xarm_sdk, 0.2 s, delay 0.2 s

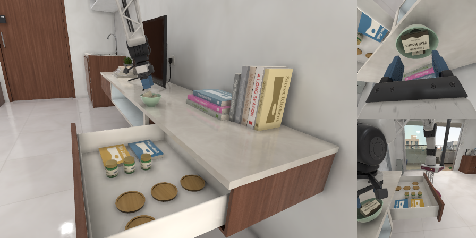R 1062 296 280, 9 -26 -96, 97 25 3, 65. Camera 98 -168 465, 90 27 -33, 30 -95 5
arm.set_servo_cartesian([1061.7, 295.6, 279.9, 178.5, 15.8, 104.0])
arm.set_gripper_position(592)

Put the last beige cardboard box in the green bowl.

arm.set_servo_cartesian([1019.4, 321.0, 337.0, 167.4, 16.6, 102.7])
arm.set_gripper_position(850)
